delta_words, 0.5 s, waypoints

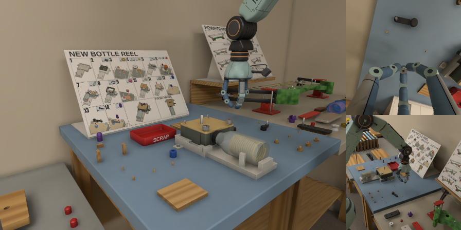R 222 168 761, -1 100 1, -84 0 -55, 13, tips 0 -14 147, 13 8 146, -12 7 147. Base. Camera 243, 0 26 97, 100 1 0

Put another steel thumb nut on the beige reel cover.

R left 61 up 21 near 64 ccw 52 close 13t500505498i495497497m506496497 B500500500
